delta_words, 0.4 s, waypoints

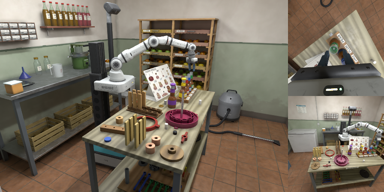R 479 413 1831, 12 99 8, 54 0 -84, 45. Base. Camera 647, 0 35 93, 100 0 0

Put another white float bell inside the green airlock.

R right 4 up 1 near 142 tipaway 2 cw 11 tipright 2 close 9 B500500500
